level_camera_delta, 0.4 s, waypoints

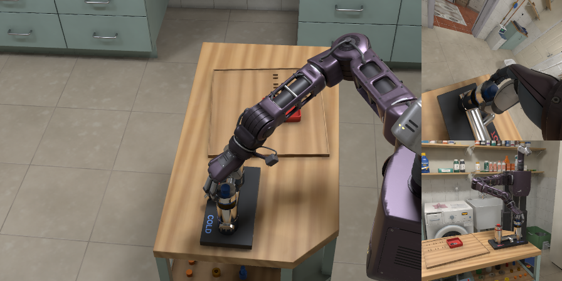R -32 1166 963, 0 100 0, -91 0 -41, 43, tips 13 11 104, 21 66 105, 6 65 105, -8 36 47, -18 35 43. Base. Camera 1319, -4 72 70, 100 6 0

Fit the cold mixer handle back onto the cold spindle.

R501507500500500500485t502525495i498487498m500487497r500500500l501499501 B500500500
